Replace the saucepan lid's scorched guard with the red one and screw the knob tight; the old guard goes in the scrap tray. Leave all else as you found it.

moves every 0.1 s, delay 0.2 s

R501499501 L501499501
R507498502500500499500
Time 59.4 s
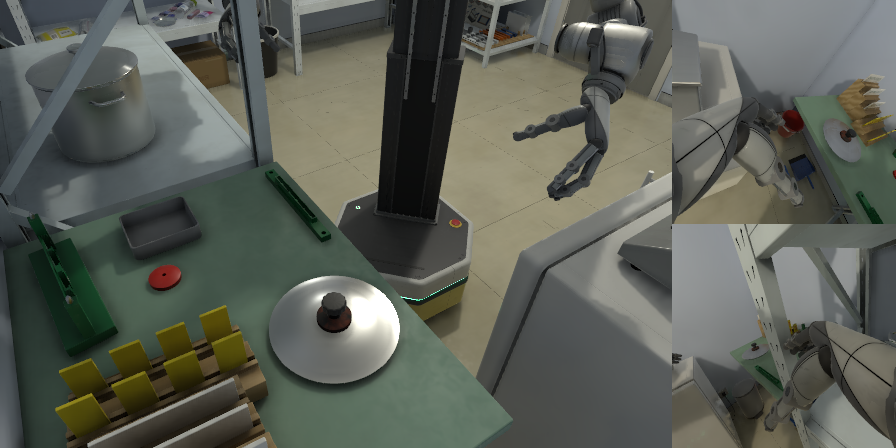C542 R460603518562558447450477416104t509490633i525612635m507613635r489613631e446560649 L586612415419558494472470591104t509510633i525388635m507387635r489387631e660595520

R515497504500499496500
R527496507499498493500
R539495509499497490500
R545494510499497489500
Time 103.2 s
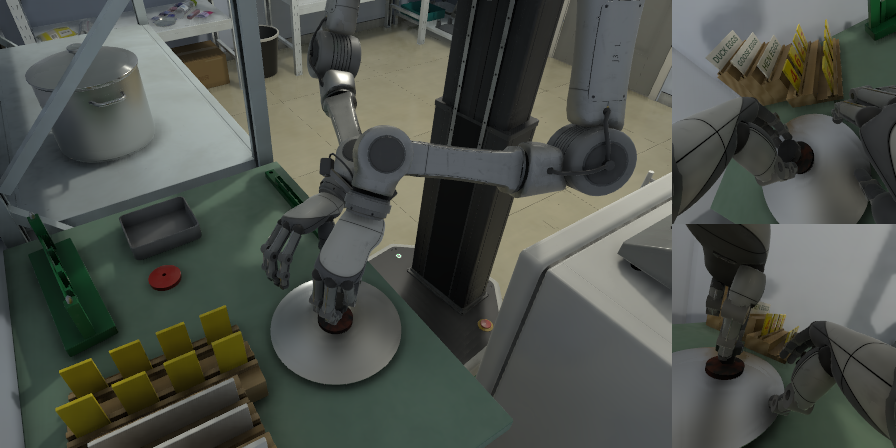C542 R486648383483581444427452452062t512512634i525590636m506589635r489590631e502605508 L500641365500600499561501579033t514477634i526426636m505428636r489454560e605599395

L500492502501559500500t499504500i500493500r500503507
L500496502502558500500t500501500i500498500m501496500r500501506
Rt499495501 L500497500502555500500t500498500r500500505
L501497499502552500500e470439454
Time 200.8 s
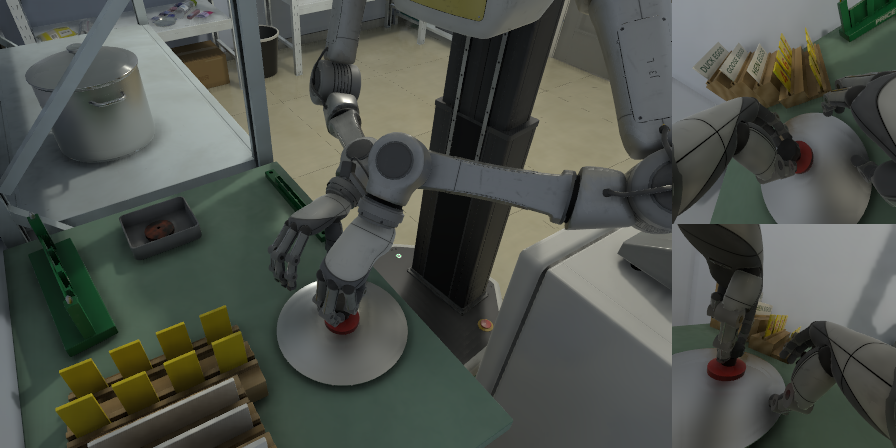C542 R489648382483581444427452452061t512513634i525590636m506589635r489590631e502622509 L503643365501600499576500565029t515473634i526428636m506429635r489456565e611585363

L499501502501546500500t502475492
L500501502501540500500t502474492m500510496r500499498
L500500503501536500500t502474492
L500500502501534500500t502474492r500498499
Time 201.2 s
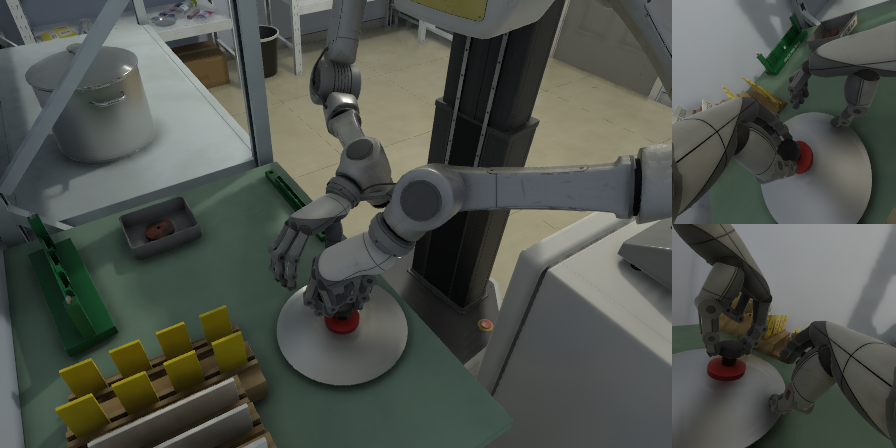C542 R489648382484581444427452452061t512513634i525590636m506589635r489590631e502622509 L503643365501600499600499498029t515474634i526428636m506430635r489455562e609563351

L500501501501532499500t502474493
L500501501500530499500t502474492
L500500501500529499500t502474492m500509497
L500500502500531499500t502474492
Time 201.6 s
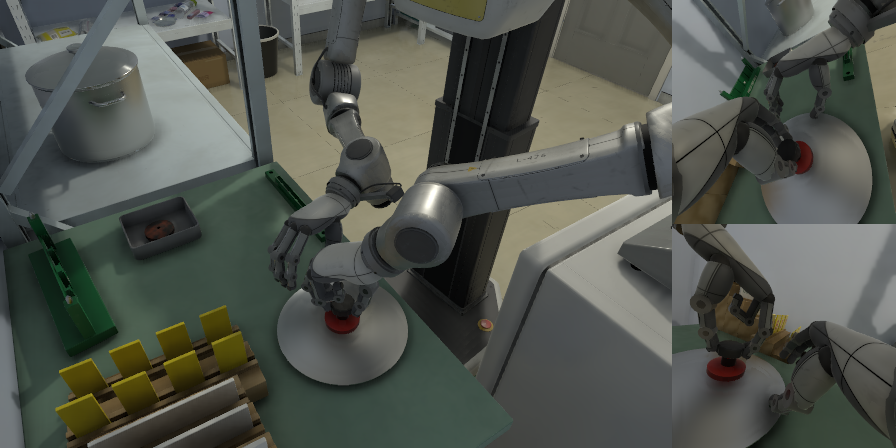C542 R489648382484581444427452452061t512513634i525590636m506589635r489590631e502622509 L503643365500600499587500451029t515474634i526428636m507430634r489453560e595544344

L500500502501534499500t502474493
L500500503501541498500t502474492
L500500503500550498500t502474492
L500500504500556499500t502474492e451514508
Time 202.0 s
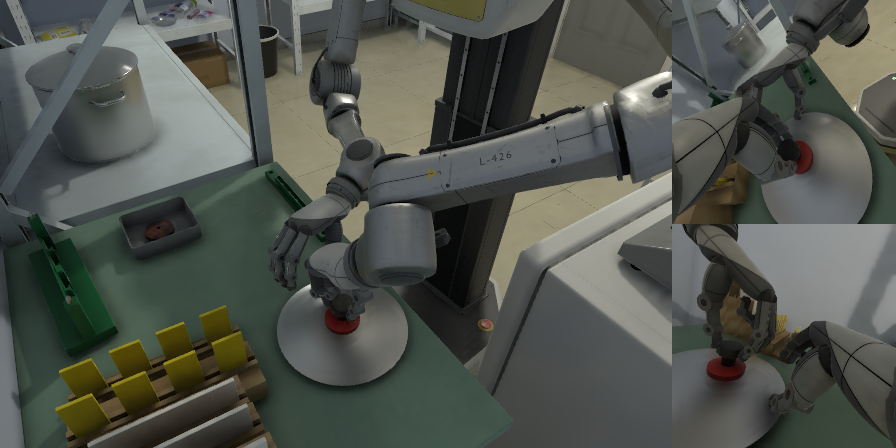C542 R489648382483581444427452452060t512513634i525590636m506589635r489590631e502622509 L503643365499600499556500417029t515474634i526428636m507429635r489453560e586547345

L500500504500558499500t502474492e446511511
L500500503499559498500t502474492e447510514
L500500503499560498500t502474492e450505515
L500500502499560499500t502474492
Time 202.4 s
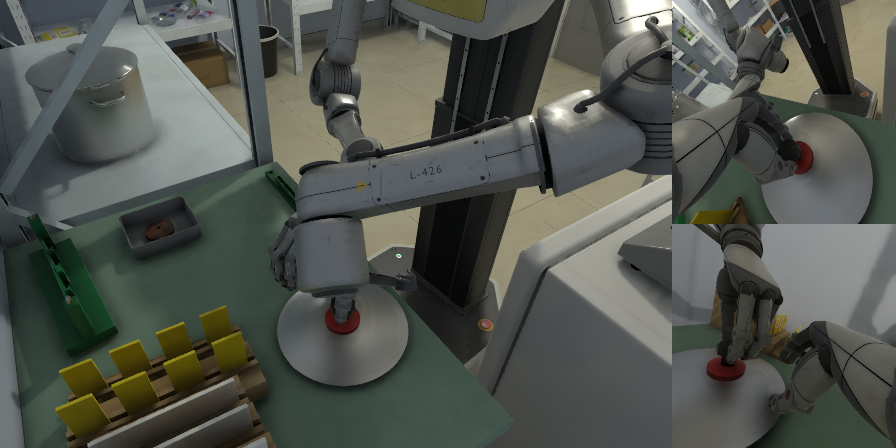C542 R489648382483581444427452452061t512513634i525590636m506589635r489590631e502621509 L503643365499600500479500402029t515474634i526428636m507430635r489453560e567551349

L500500502499559499500t502474492
L500500502499544498500t502474492e474500511
L500500502499522498500t502474492
Lt502474492
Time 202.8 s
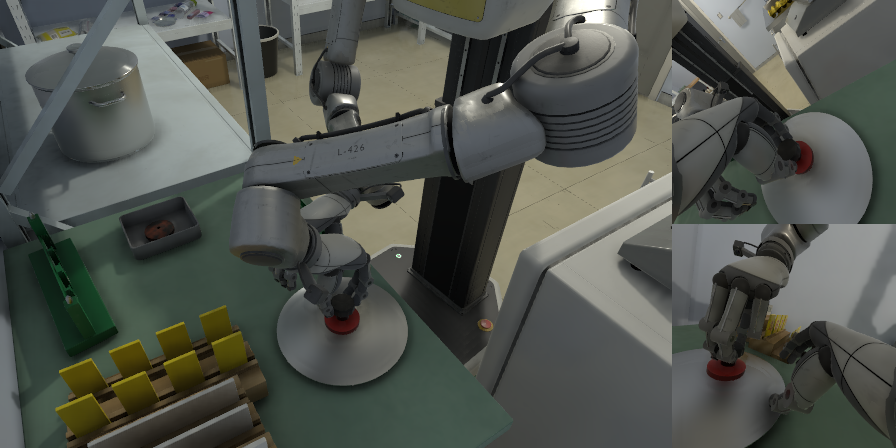C542 R489648382483581444427452452060t512513634i525590636m506589635r489590631e502622509 L503643366499600501413500451029t515474634i526428636m507430635r489453560e553551353

Rt499494501 L500500501499501500500t502474492
Lt502475493
L500499502499499500500t501488497i499507498m500504498
Rt499493500 L500498502499497500500t500501500i500499500m500501500
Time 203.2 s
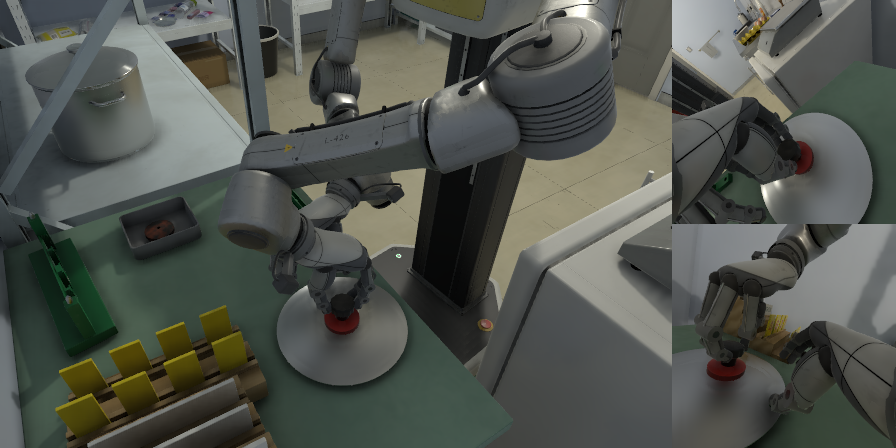C542 R489648382483581444427452452060t512513634i525590636m506589635r489590631e502622509 L503643366500600500408500460029t515474634i526428636m507430635r489453560e552551354

Rt499492500 L500498502500491500500m500499500
L500498502500483500500
L501496501499470500500t500500499i500499500m500499500
Rt499491499 L501491501499458500500t500501500m500498500e523497491
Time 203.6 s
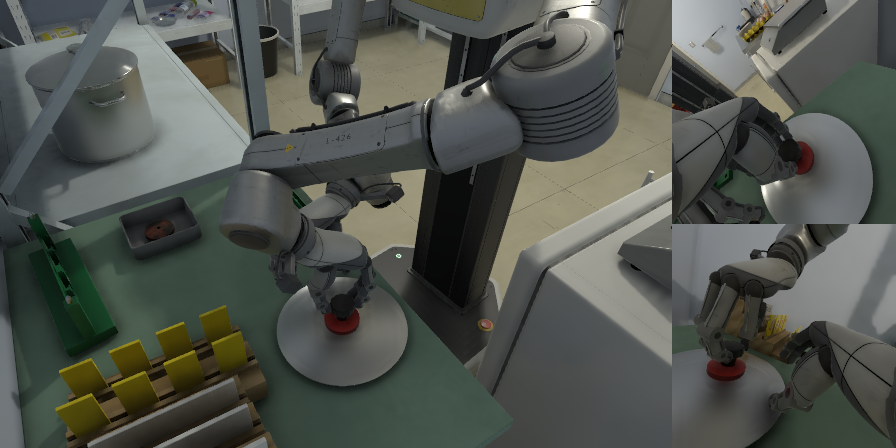C542 R489648382484581444427452452060t512514634i525590636m506589635r489590631e502622509 L503643366500600500412500452032t514476634i526427636m507429635r489453560e554551353

L501488501500449501500t499504500i500495500m500494500r500501501e532493487
L500488500500444501500t499507500i499491499m500491500r500502505e541492486
L500491500501441501500t499505500m500492500r500503507e546493487
L500495500501441501500t500501500i500496500r500502507e550493490
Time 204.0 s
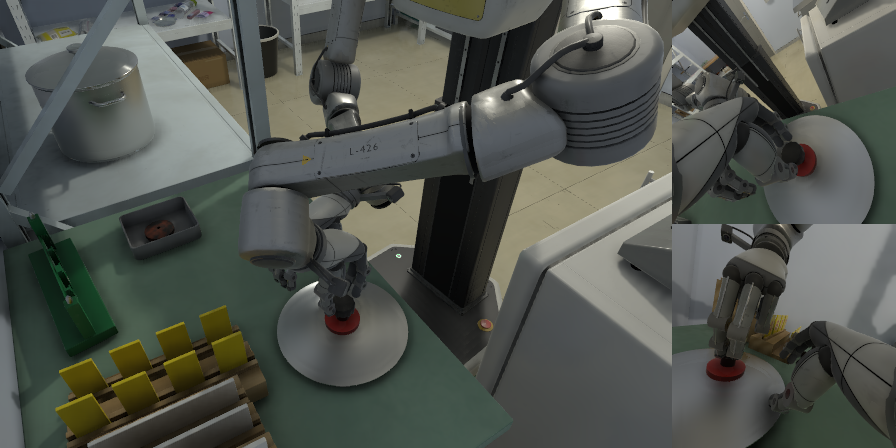C542 R489648382484581444427452452060t512513634i525590636m506589635r489590631e502622509 L503640366500600499458499409039t514479634i526423636m507424635r489454561e567548348

Rt499491500 L500498500500441501500t500498500r500501505e548489492
L500499499500442501500r500500504
L501499500500449501500e534481496
L501499500500459502500r500500501e519477497
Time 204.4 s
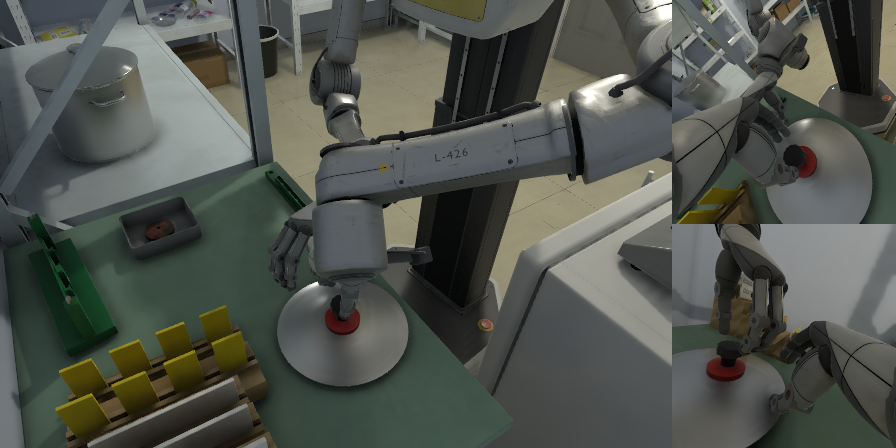C542 R489648382483581444427452452061t512513634i525590636m506589635r489590631e502622509 L503638365502600499551498414047t513481634i526417636m507418635r489456570e587543344

L500499501500466502500e516488499
L500499503500469501500e528515503
L501499504500468501500e539540509
L501500502500465502500e540551514
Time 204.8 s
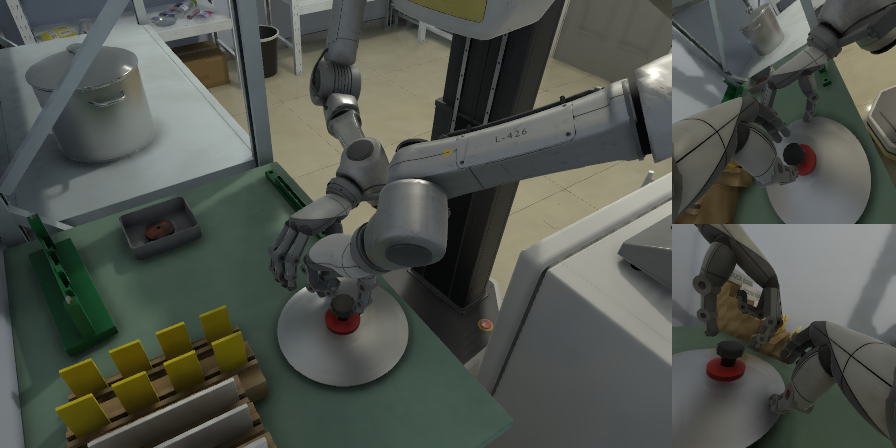C542 R489648382483581444427452452061t512512634i525590636m506589635r489590631e502622509 L503638365502600500585498448047t513481634i526417636m507418635r489456571e596540344

L501500501499463502500
L500500501498456501500
L500499500498448501500
L500499500498443501500
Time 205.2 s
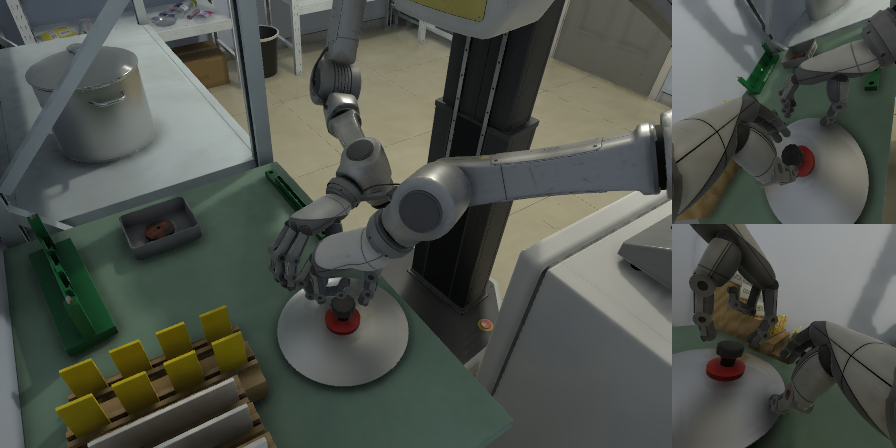C542 R489648382483581444427452452061t512512634i525590636m506589635r489590631e502622509 L503638366502600501600498506047t513481634i526417636m507418635r489456571e610561350

L500499500498441501500e482558528
L500502501498444501500
L501507501498450500500
L501510502498462499500e470535523
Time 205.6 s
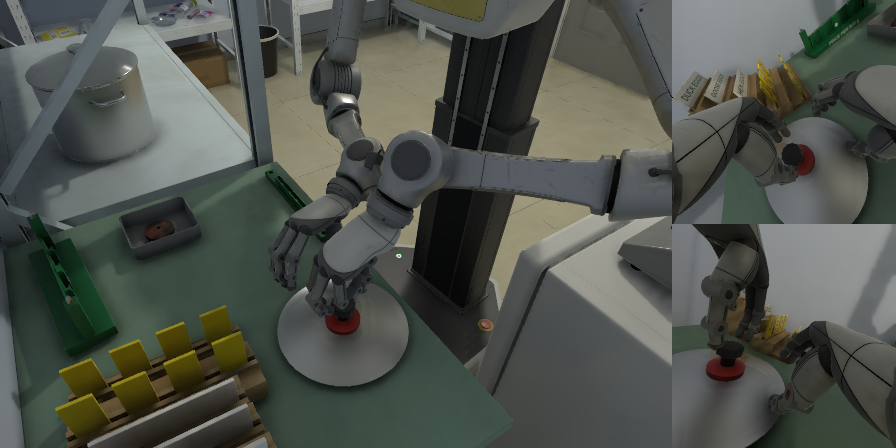C542 R489648382483581444427452452061t512512634i525590636m506589635r489590631e502621509 L503638365500600501570499571047t513481634i526417636m507418635r489456571e606585362

L501510502498474499500e477522516
L500507501499486499500
L500503501499495499500
L500500501499499500500
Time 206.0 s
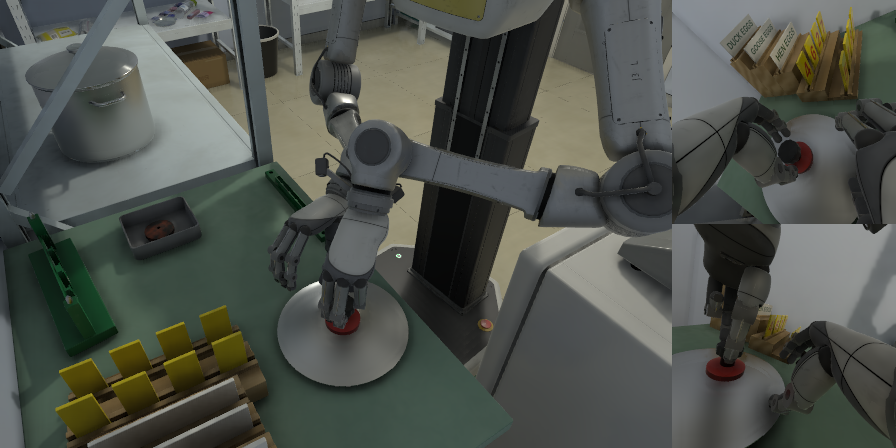C542 R489648382484581444427452452061t512512634i525590636m506589635r489590631e502622509 L503642365500600500527500596047t513481634i526417636m507418635r489456571e597596369

hold
Li499502499
Lt501496500i499505499m500504500
L501499500i500505500
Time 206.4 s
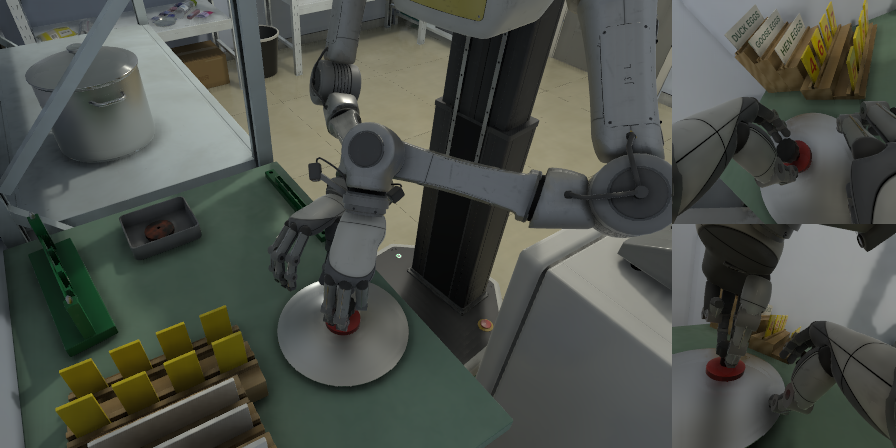C542 R489648382483581444427452452061t512512634i525590636m506589635r489590631e502622509 L503643365500600500525500597046t513481634i526418635m507418635r489456571e596596370

L501499499t501496500m500504500
Lt501496500i500504500m500504500
Rt499492501 L500500501i500505500m500504500
Lt501497500i500505500m500504500
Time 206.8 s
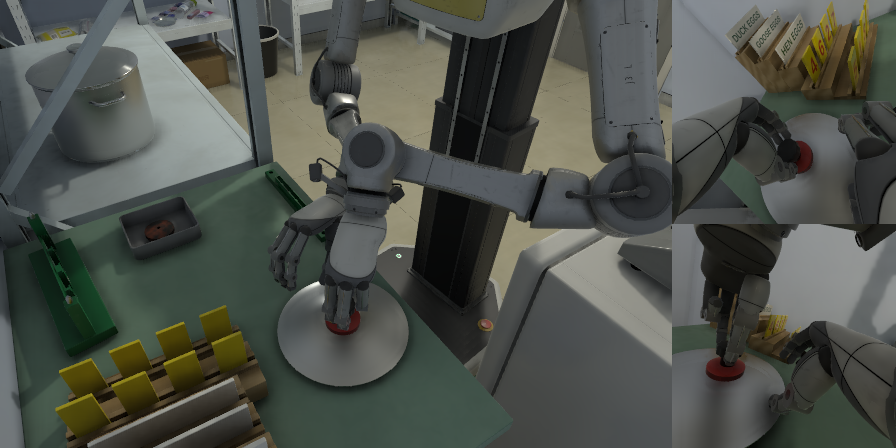C542 R489648382483581444427452452061t512512634i525590636m506589635r489590631e502622509 L504643365500600500525500597036t514476634i526424635m507423635r489456571e597596370

Lt500501500i500499500m500504500
Li500499500m500504500
Rt499491499 L500500501500502500500t501491498i499506499m500503499
L500500501500505500500t502477494i499513497m499509496r500500497
L500500501500513500500t502477494m499510496
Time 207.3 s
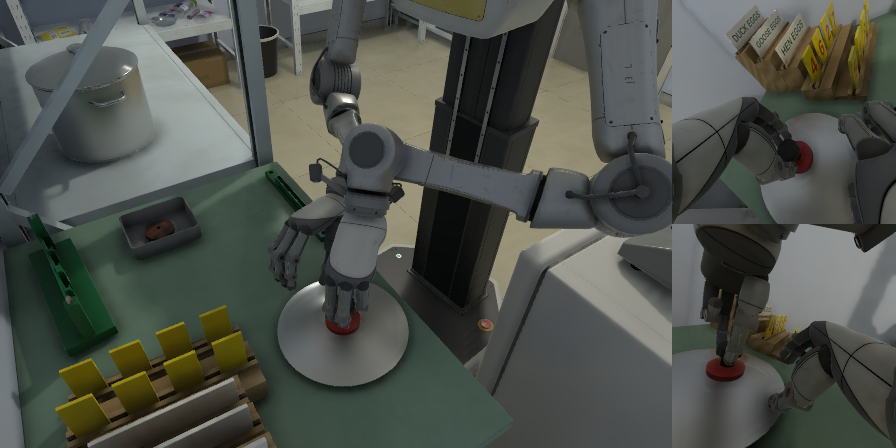C542 R489648382484581444427452452061t512513635i525590636m506589635r489590631e502622509 L504643365500600500526500597033t514476634i526425635m507427635r489456571e597596370

L500500501500522500500t502474493i498513497m500511496r500500497
L499500501500534500500t502473492i498514496m500512496r500500497e524471479
L499500501501546500500t503469490i498517495m500513495r500500497
L499501501501548500500t503466487i498519494m499515494r500500497
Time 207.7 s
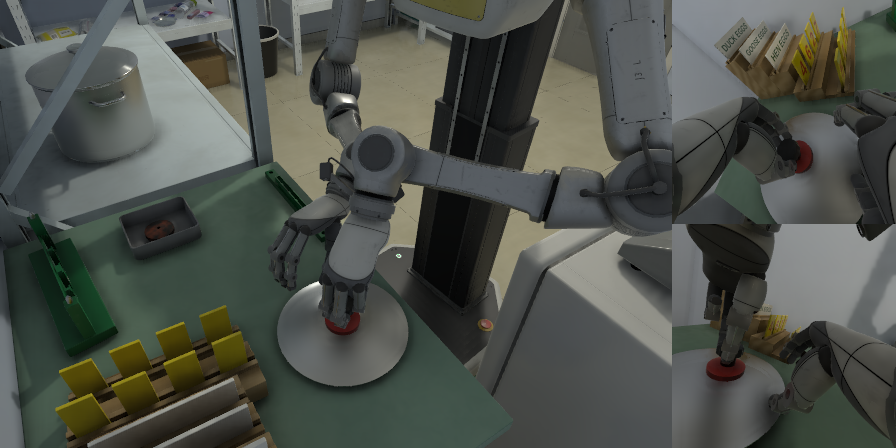C542 R489648382483581444427452452061t512513634i525590636m506589635r489590631e502622509 L503643365500600499548501588029t515472634i526427635m507428634r489456568e604589364

L499501502501544500500t503464485i497520493m499516493r500499497
Rt499491500 L499500502501539500500t503464485r500499497
L499500502501536500500t503464486r500499497e500462482
L499500502501524501500t503464486r500499498
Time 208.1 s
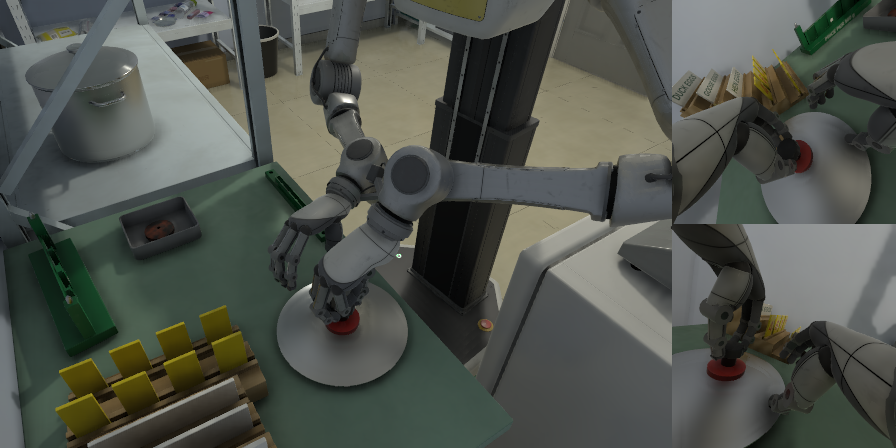C542 R489648382483581444427452452061t512512634i525590636m506589635r489590631e502622509 L503643365501600499592500540028t515472633i526427635m506429634r489456563e611572355

L500500501501510501500t503464486
Lt502467488i498518495m501513495r500499499
L500500501500500500500t503465486i498520494m501515494
Lt503464486
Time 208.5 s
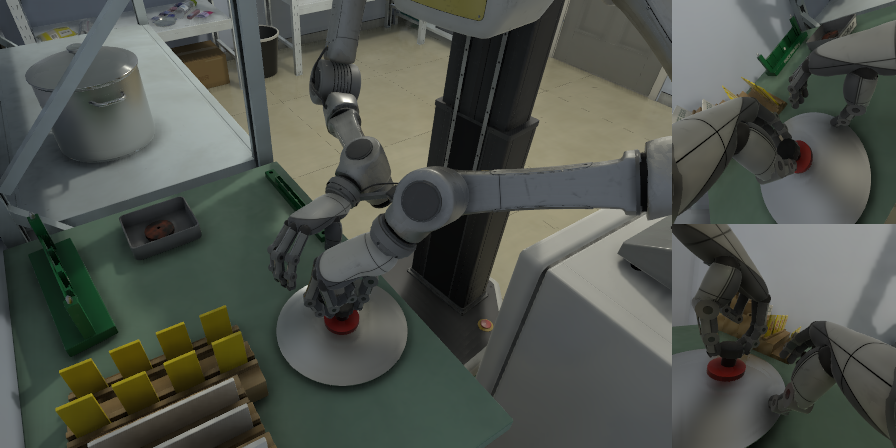C542 R489648382484581444427452452062t512512634i525590636m506589635r489590631e502621509 L503643365500600500599500512028t515472634i525427635m506429634r489454561e611565352

L499500502t503464486e501507503
Rt499493500 Lt503464486e504518508
Lt503464486e507526513
Lt503464486e507529516
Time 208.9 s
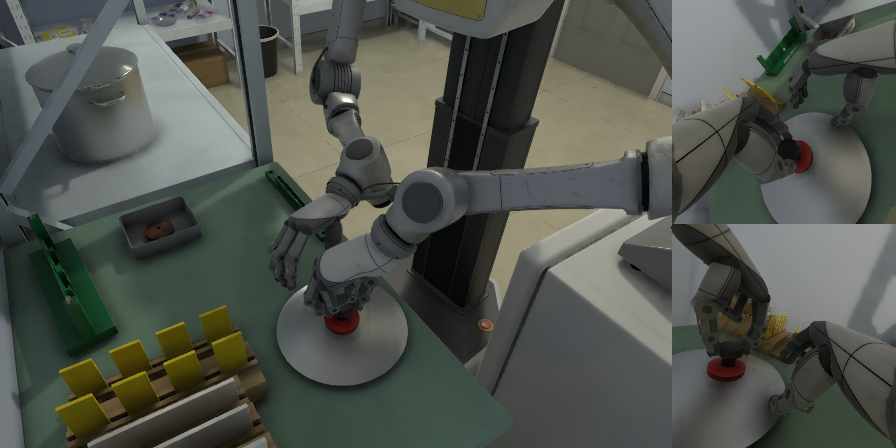C542 R489648382484581444427452452062t512511634i525590636m506589635r489590631e502622509 L503643365500600500599500512028t515472634i526427635m507428634r489454560e612568353

Lt503464486e506531519
Lt503464486e504526516
Lt503464486
L500501502t503464486
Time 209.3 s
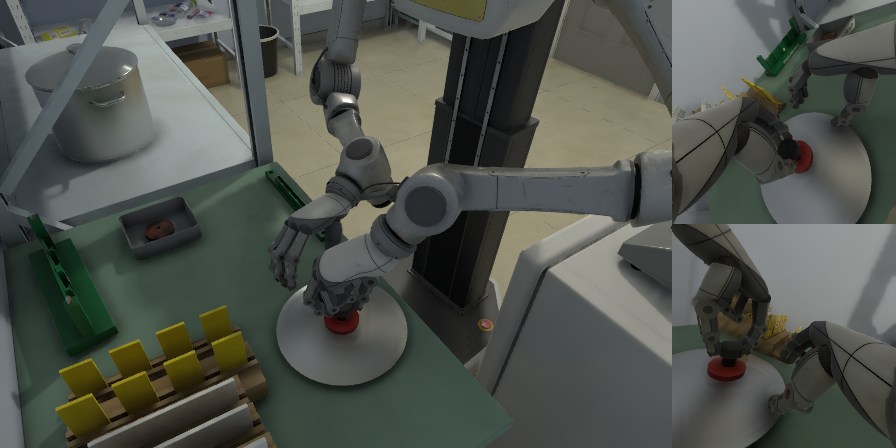C542 R489648382484581444427452452062t512512634i525590636m506589635r489590631e502622509 L503643365500600500599500512028t515472634i526427635m507428634r489454560e615579360

Lt503464486
Rt499494499 Lt503464486
Lt503464486
L500501502500502499500t503464486
L500501502500506499500t503464486
Rt499495501 L500501502500512500500t503464486
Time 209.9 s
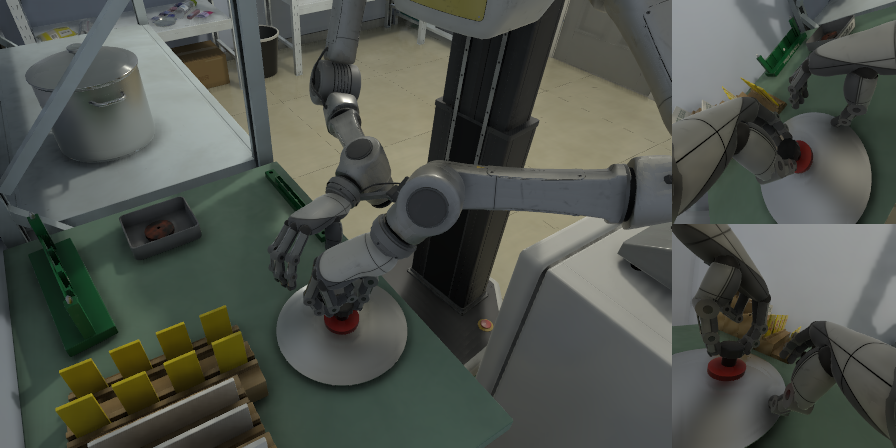C542 R489648382484581444427452452062t512511633i525590636m506589635r489590631e502622509 L503643365500600500599500511028t515472634i526427635m507428634r489454560e615580360

Rt499496501 L500501502500517500500t503464486m499515494
Rt499497501 L500501502501520500500t503464486i497520493
L499501502501520499500t503464486
L499501502500521499500t503464485
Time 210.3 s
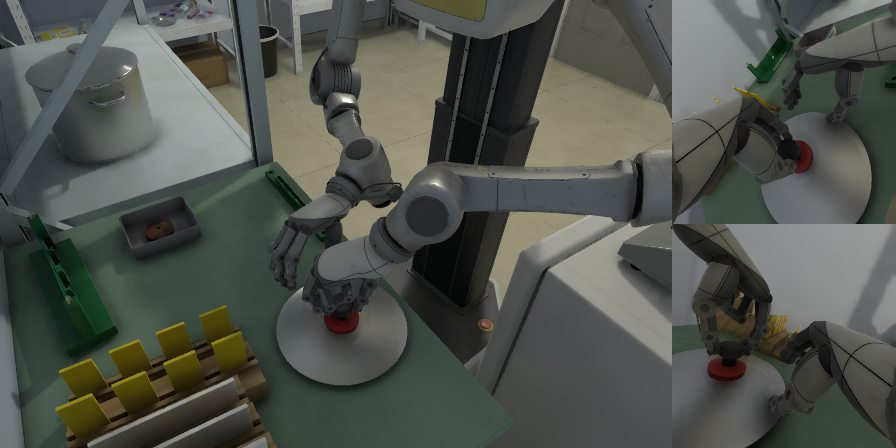C542 R489648382484581444427452452062t512511634i525590636m506589635r489590631e502622509 L503643365500600499600500492028t515472634i526427635m507428634r489454560e612571355

L500501502500521500500t503464485
L500501502501521500500t503463485
L500501502501521499500t503464485
Rt499497500 L500501502500518499500t503464486
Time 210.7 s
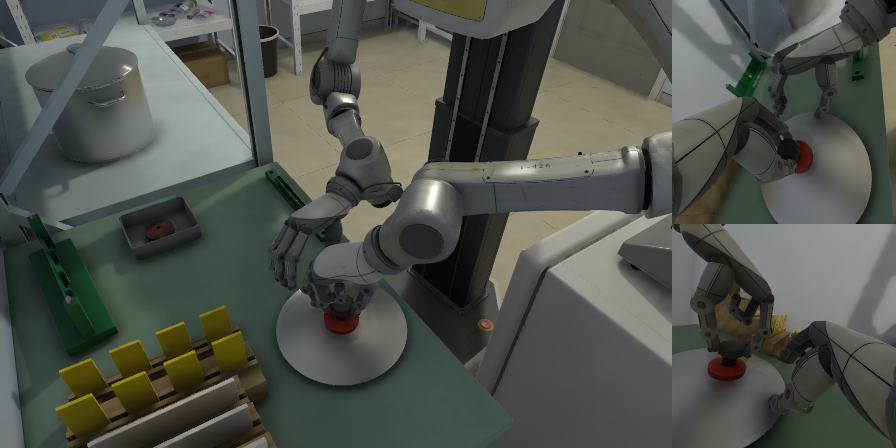C542 R489648382484581444427452452061t512512634i525590636m506589635r489590631e502622509 L503643365499600499593500462028t515472633i526428635m507429634r489454560e606561349

R500499501500500500500 L500499501500497500500t503464486
Lt503464486
L501499501500495500500t503464485
Lt503464485
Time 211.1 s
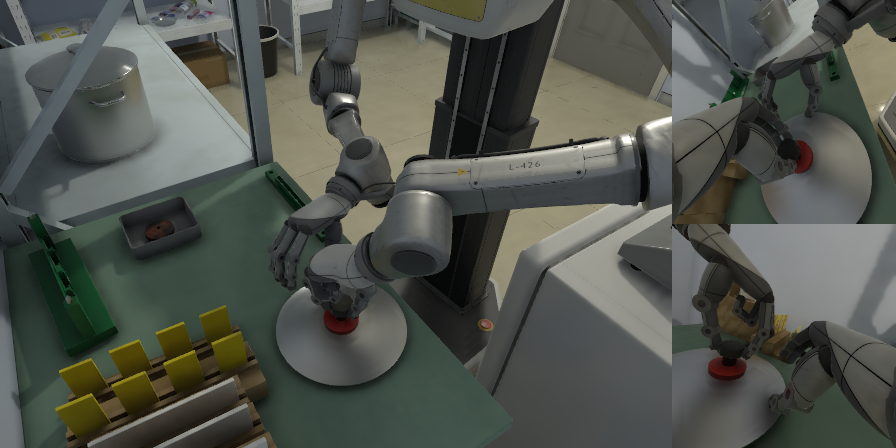C542 R489648382484582445427453451062t512512634i525590636m506589635r489590631e502622509 L502643365499600500588500453028t515472633i527428635m507429634r489454560e605559348

L500500502t503464486
R500500502 Lt503464486
R500503503 Lt503464486
R501505504 L500501502t503464485
R500505504 L500502502500501499500t503464485
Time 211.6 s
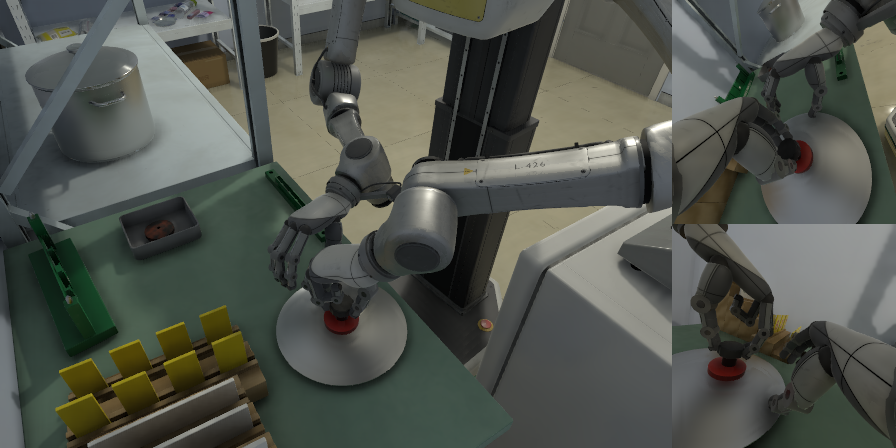C542 R489648382484581444427452451062t512512634i525590636m506589635r489590631e502622510 L502643365499600500589500454028t515472633i527428635m507429634r489454560e605559348

R499504502 L500501502500504499500t503464486
L500502501500508500500t503464486
Rt499493500 L500502502500512500500t503464486m499514495
Rt499492500 L500501502500514499500t503464486i496520493
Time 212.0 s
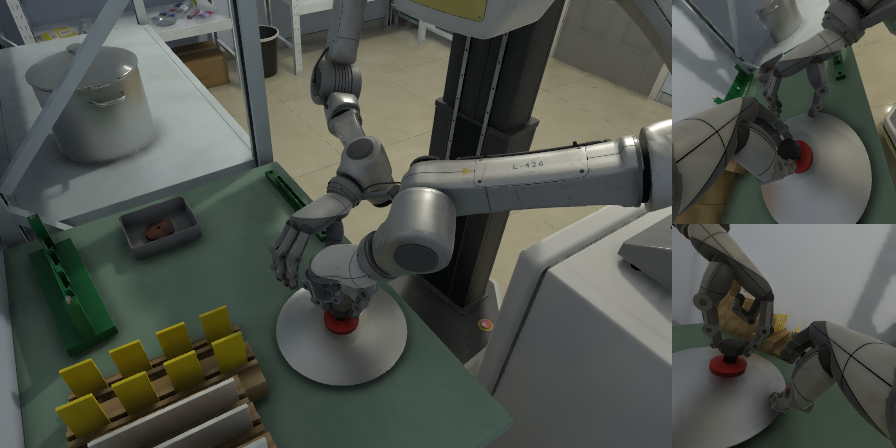C542 R490648383484581444427453451058t513515634i525590636m506589635r489590631e502622510 L502643365500600500586500449028t515472633i527428635m507429634r489454560e603558348

L499501502500514499500t503464486
Rt499491500 L499501502500515500500t503464486
L499501502500515500500t503463486
Rt498490500 L499501502500515500500t503464486
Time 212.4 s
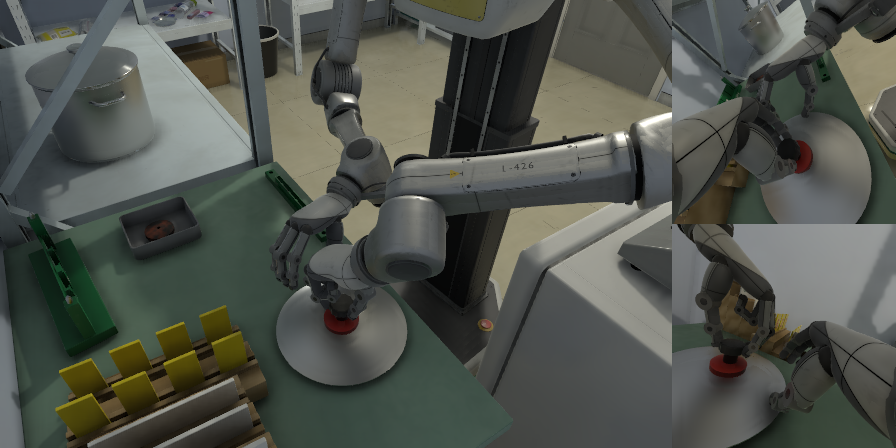C542 R490649383484582444427453451058t513515634i525590636m506589635r489590631e502622510 L502643365500600499576500435028t515472633i525427635m506429634r489454560e599557347

L499501502500515499500t502464486
Rt498489500 L499501502500515499500t502464486
L498501502500514500500t502464486
L499501502500510500500t502464486
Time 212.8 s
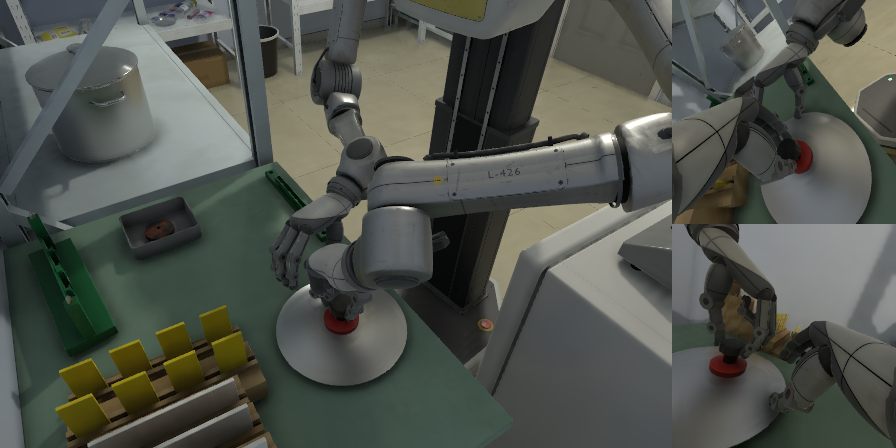C542 R490648383484582444427453451059t513515634i525590636m506589635r489590631e502622510 L502643365500600500560500420028t515472633i525427635m506429634r489454560e594558347

Rt498489500 Lt502464486
Lt502464486
Lt502464486
Lt502464486
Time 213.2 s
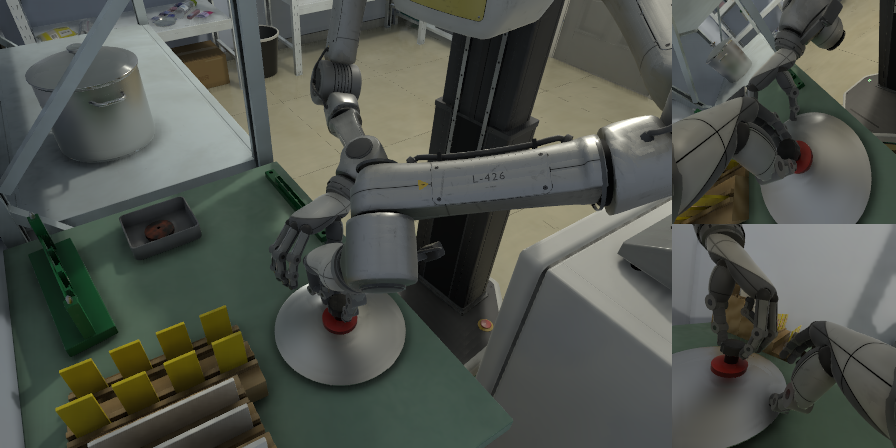C542 R490648383485582444426453451060t513513634i525590636m506589635r489590631e502622510 L502643365499600500552500415028t515472633i525427635m506429634r489454560e592558347

Lt502464486
Rt498490500 Lt501464486
L501501501500503499500t501464486
L501501501500505499500t501464486
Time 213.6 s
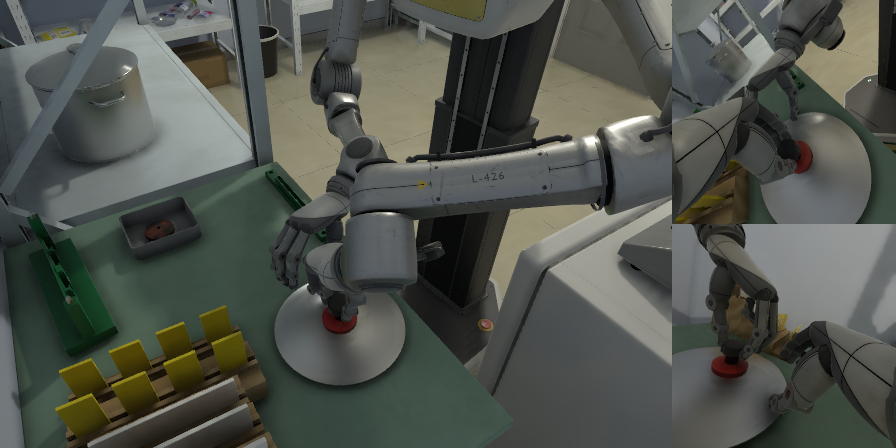C542 R490648383485582444426453451061t512513634i525590636m506589635r489590631e502622510 L502643365499600500552500414028t515472633i525427635m506429634r489454560e592558347

L501501501500509500500t501464486
L501501501500513500500t501464486
L500501502500515500500t501464486
Rt499491499 L500501502500516499500t501464486
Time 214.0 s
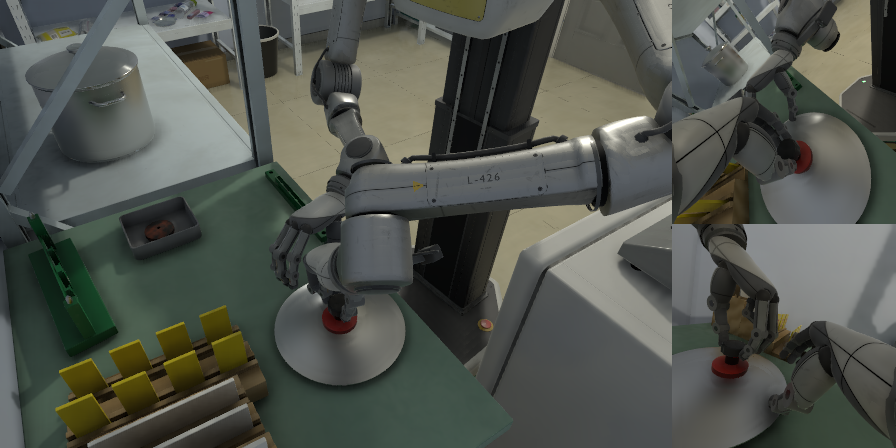C542 R490648383485582444426453451062t512512634i525590636m506589635r489590631e502622510 L502643365499600500544500410028t515472633i525427635m506429635r489454560e589559348

L500501501499516499500t500464486
L500501502499515499500t500464486
Rt499493500 L501501502500512500500t500464486m501513495
Rt499494500 L501501502500508500500t500464486
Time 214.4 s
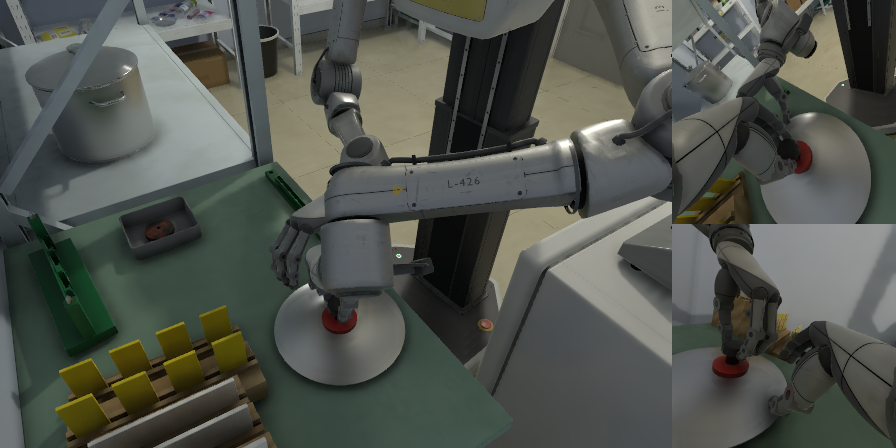C542 R490648383485582444426453451063t512511633i525590636m506589635r489590631e502622510 L501643365500600500525500403028t515472633i525427635m506429634r489454560e584560348

Rt499495500 L501501502500507499500t500464486
Rt499496501 L502501502500507499500t500464486
Rt499497501 L502501502500507499500t500464486
Rt500498501 L501501502500507499500t500464486
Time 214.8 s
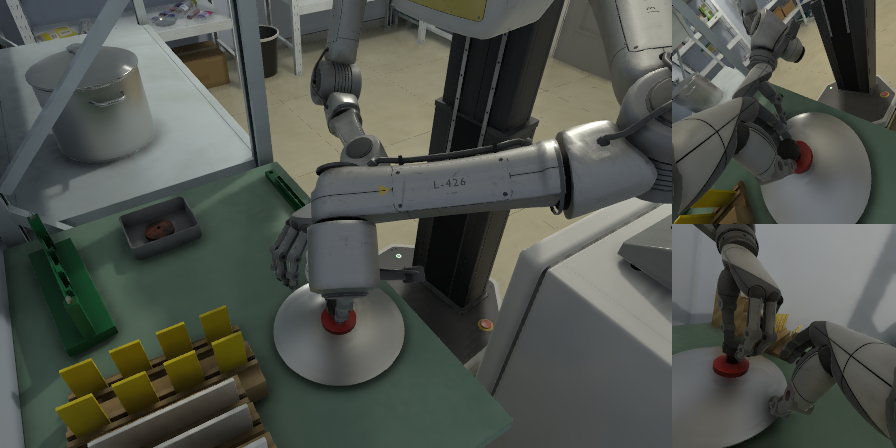C542 R490648383485582444426453451063t512510633i525590636m506589635r489590631e502622510 L501643365499600500515500401028t515472633i525427635m506429634r489454560e581561349

L501501502500507500500t499464486
Rt500498500 L502501502500507500500t499464486
Rt500499500 L502501502500506499500t499464486
L502501502499506499500t499464486
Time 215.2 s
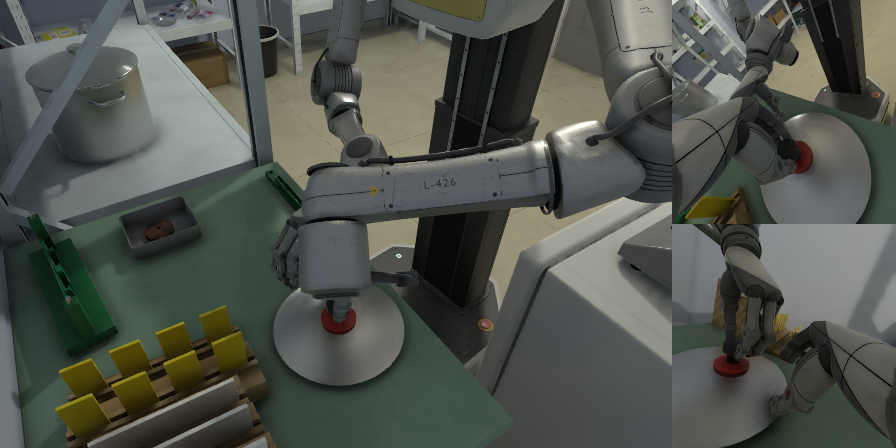C542 R490648383485582444426453451063t512511634i525590636m506589635r489590631e502622510 L501643365499600500508500400028t515472633i525427635m506429634r489454560e579561349

L502501503499507499500t499464486
Rt500499500 L502501503500507500500t499464486
Lt499464486m500512496
Rt500499501 L502501502t499464486
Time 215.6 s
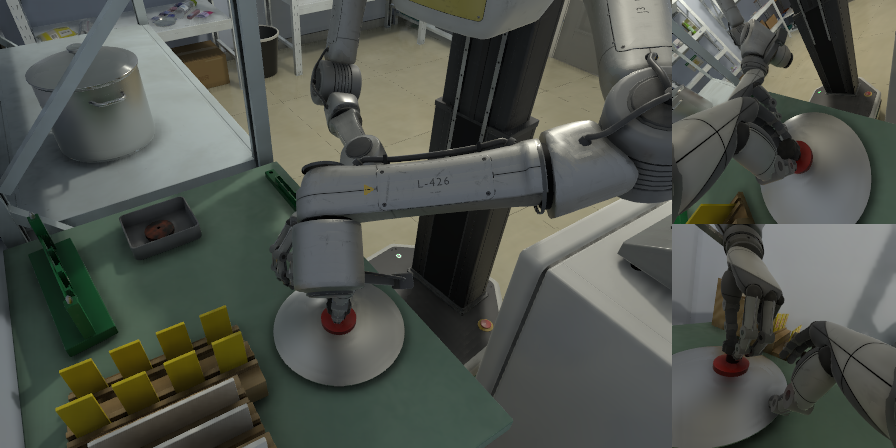C542 R490648383485582444426453451062t512511633i525590636m506589635r489590631e502622510 L501643365500600500502500400028t515472633i525427635m506430634r489454560e578561349

Rt500499501 Lt499464486
Lt498464486
Rt500499501 Lt498464486
Lt498464486
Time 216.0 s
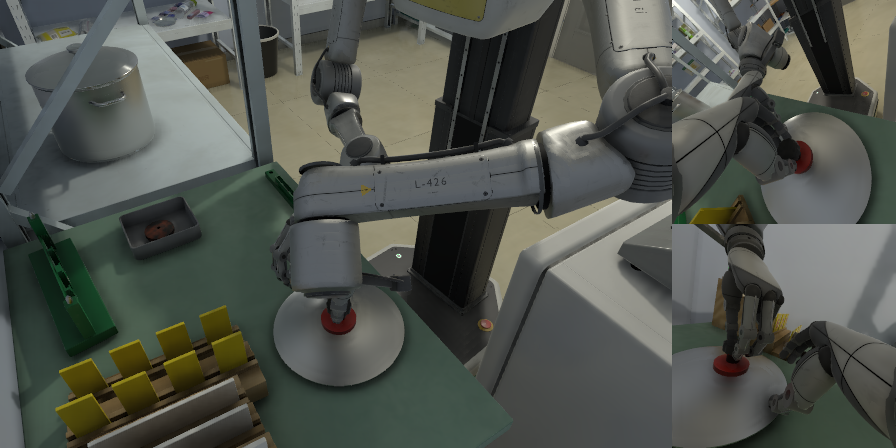C542 R490648383485582444426453451061t512512634i525590636m506589635r489590631e502622510 L501643365499600500500500400028t515472633i525427635m506430635r489454560e578561349

L502501502500503499500t498464486
Rt500499500 L502501503500504499500t498464486
L501501503500506499500t498464486e492498501
L501501503500509499500t498464486
L501501503500512500500t497464486
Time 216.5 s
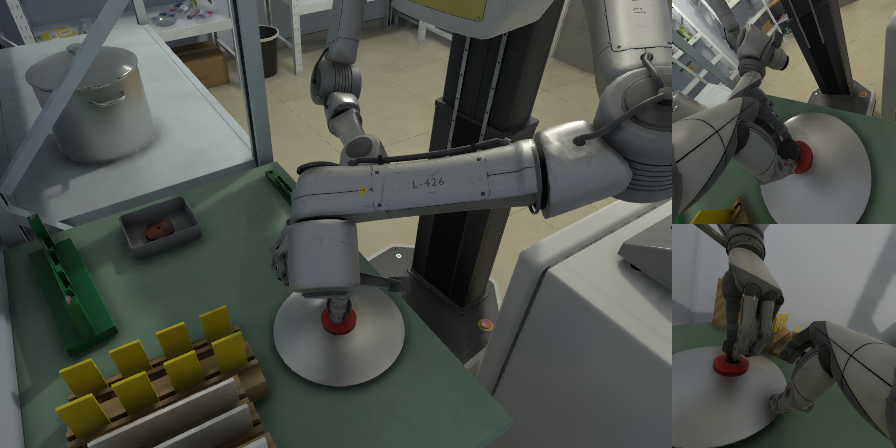C542 R490648383485582445426453451061t512512634i525590636m506589635r489590631e502622510 L501643365500600500495500400028t515472633i525427635m505430635r489454560e576560349

L501501503500513500500t497464486
L502501503500513499500t497464486
L502501503500514499500t497464486
L502502503500514499500t497464486
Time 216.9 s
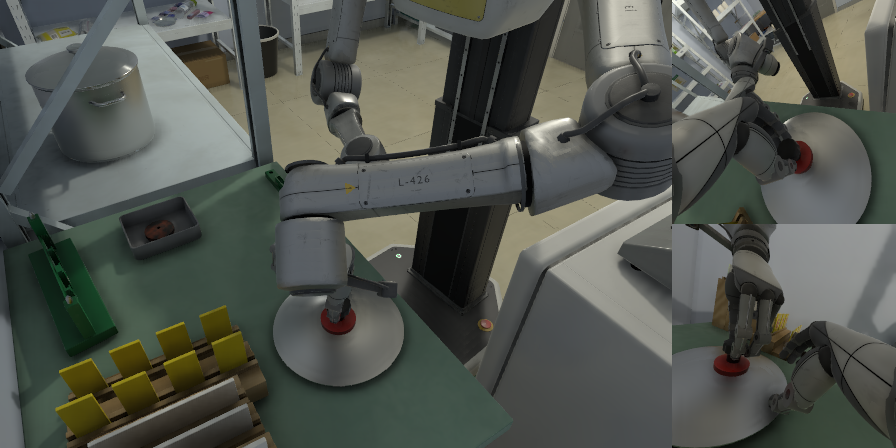C542 R490648383485582445426453451061t512512634i525590636m506589635r489590631e502622510 L501643365499600500482500402027t515472633i525427635m505430635r489454560e573560350

L502502503499511500500t497464486
L502501502499508500500t496464486
L502501502500507499500t496464486
Rt500498500 L502502502500506499500t496464486
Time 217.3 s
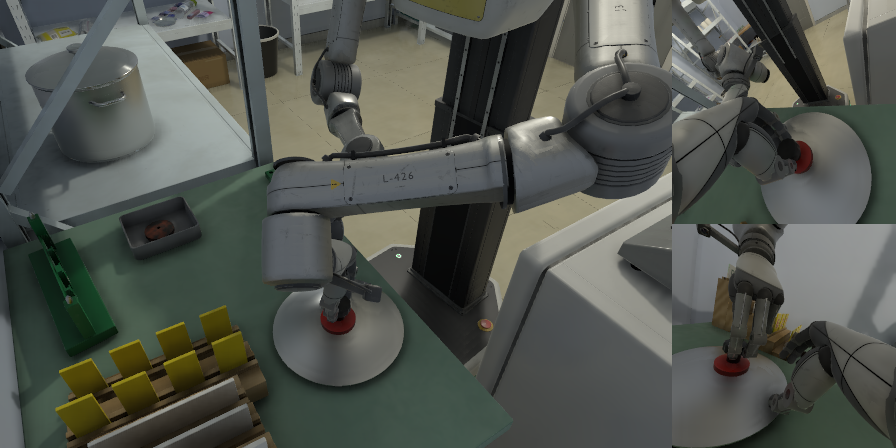C542 R490648383485582445426453451061t512512634i525590636m506589635r489590631e502622510 L501643365499600500470499405027t515472633i525427635m505430635r489454560e570561351

L502502502500506499500t496464486m502511496
L502501502500506499500t496464486
Lt496464486
Lt496464485m501509496
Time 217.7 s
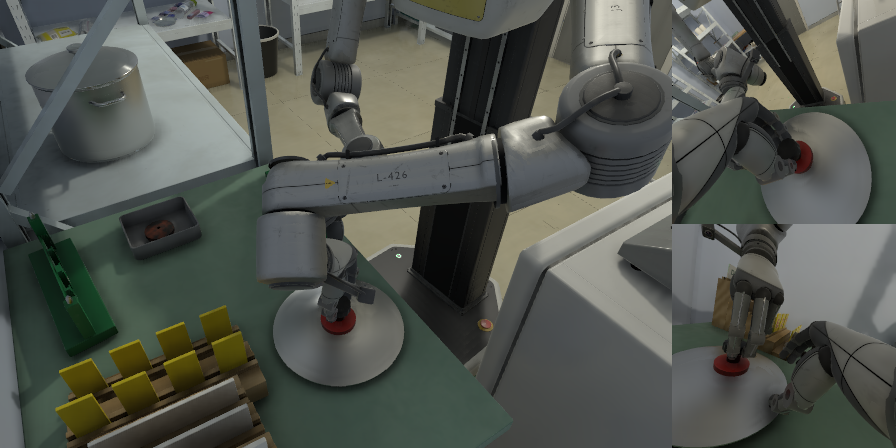C542 R490648383485582444426453451061t512513634i525590636m506589635r489590631e502622510 L501643365500600500465500406027t515472633i525427635m506431634r489454560e568561351

Lt495464486
L502501502500502500500t495464486
Lt495464486
L500499501500500500500t495464486m500508497
Lt495464485
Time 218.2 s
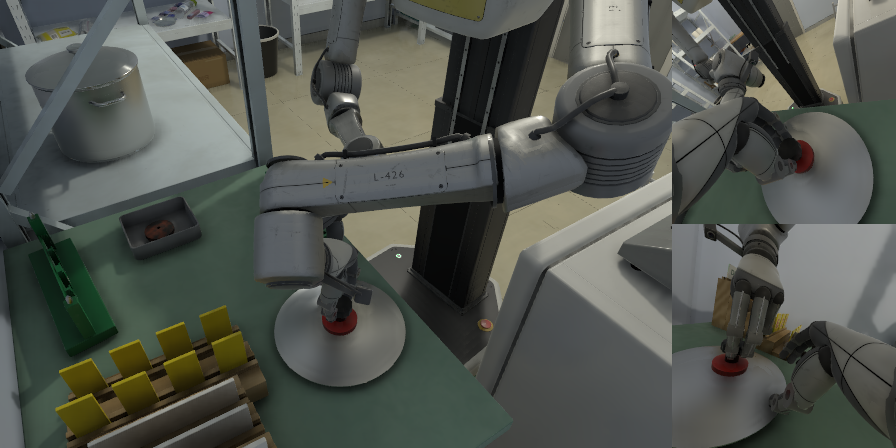C542 R490648383485582444426453451061t512513634i525590636m506589635r489590631e502622510 L501643365500600500464500407027t515472633i525427635m507431634r489454560e568561351

Lt495464486
Lt495464486i497521493m500509497
Rt499497501 L500499501500500500500t495464486
Lt495464486
Lt495464485
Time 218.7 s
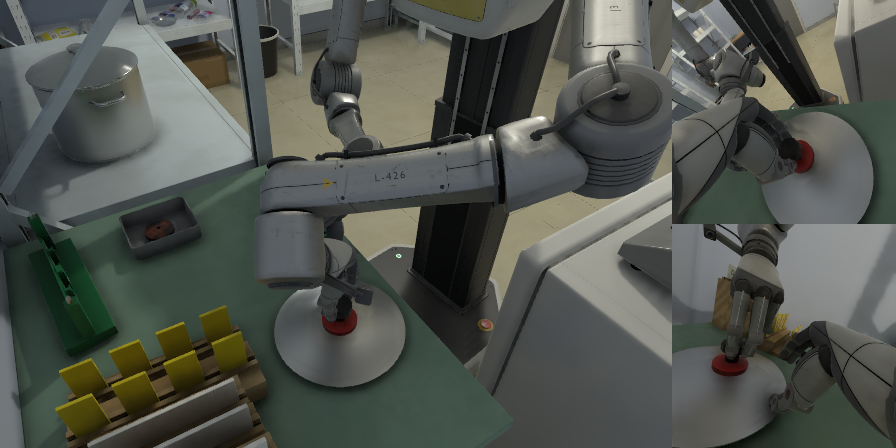C542 R490648383485582444426453451060t512513634i525590636m506589635r489590631e502622510 L501643365500600500465500406027t515472633i525427635m506431635r489454560e568561351

Rt499495500 Lt495464485
Lt497466487
R497501499 Lt496483495i499510497m500504498
R495496495t499494500 Lt500501500i500500501m500500501
R495492494 L502494502499502500500i500499500m500499500
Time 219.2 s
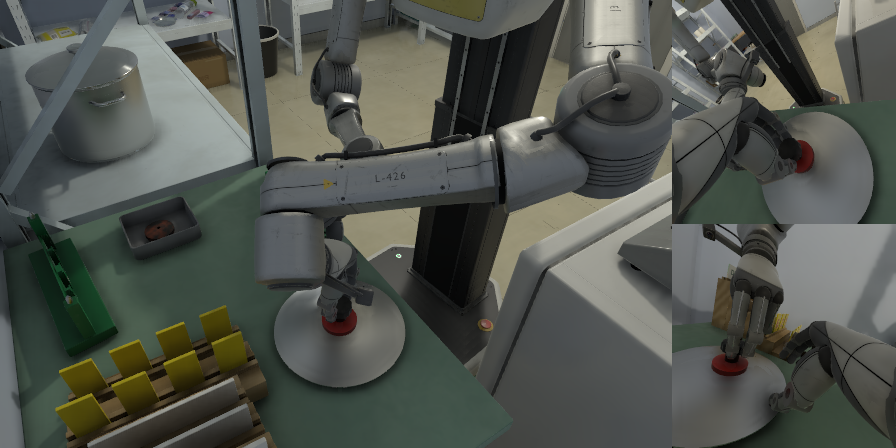C542 R490648383485582444426453451061t512513634i525590636m506589635r489590631e502622510 L501643365500600500465500406027t515472633i525427635m506431635r489454560e568561351

R498489497 L504485503499503500500
R501484502t500502500 L512475505496502502500t500500499i500499499m500499499
R502479506t501503500 L525470507492501506500t500501500i500498500m500498500
R506474515 L538470509489501510500t499504500i500494500m500493500r500502505
